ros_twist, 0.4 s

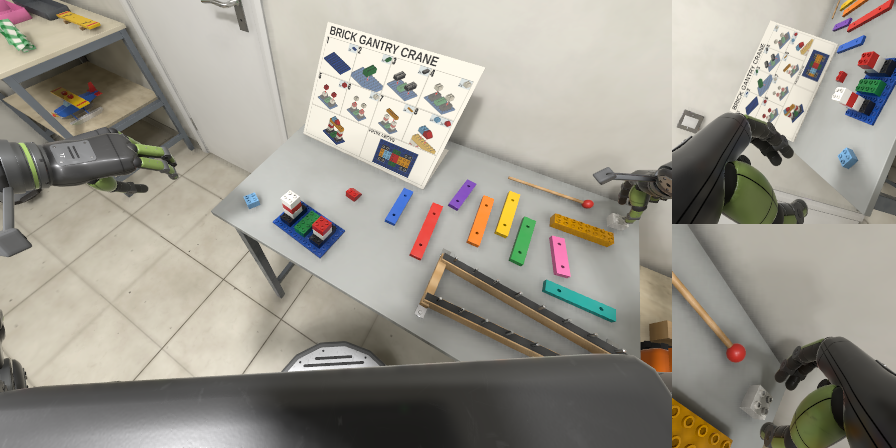R 413 -708 864, -21 -34 -92, 86 -50 -1, 43, tips 15 18 125, 24 76 125, 7 76 125, -10 40 66, -22 39 59. L 428 304 1008, 46 -9 -88, -38 88 -29, 44, tips 15 -17 124, 24 -76 125, 6 -77 125, -10 -40 66, -21 -39 59. Base. Head -3 57. Camera 91 -5 1358, 54 -3 -84, -5 -100 0

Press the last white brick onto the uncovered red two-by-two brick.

right_twist: {linear: {x: -0.002, y: -0.036, z: -0.042}, angular: {x: -0.04, y: 0.02, z: -0.06}}
right_gripper: {position: 0.043}
right_thumb: {thumb_x: 0.000, thumb_y: 0.000, thumb_z: 0.000}
right_index: {index_x: 0.000, index_y: 0.000, index_z: 0.000}
right_middle: {middle_x: 0.000, middle_y: 0.000, middle_z: 0.000}
right_ring: {ring_x: 0.000, ring_y: 0.000, ring_z: 0.000}
right_little: {little_x: 0.000, little_y: 0.000, little_z: 0.000}
left_twist: {linear: {x: 0.001, y: -0.001, z: 0.000}, angular: {x: 0.00, y: 0.00, z: 0.00}}
left_gripper: {position: 0.044}
left_thumb: {thumb_x: 0.000, thumb_y: 0.000, thumb_z: 0.000}
left_index: {index_x: 0.000, index_y: 0.000, index_z: 0.000}
left_middle: {middle_x: 0.000, middle_y: 0.000, middle_z: 0.000}
left_ring: {ring_x: 0.000, ring_y: 0.000, ring_z: 0.000}
left_little: {little_x: 0.000, little_y: 0.000, little_z: 0.000}
cmd_vel: {linear: {x: 0.000, y: 0.000}, angular: {z: 0.000}}
head: {pan: 0.00, tilt: 0.00}
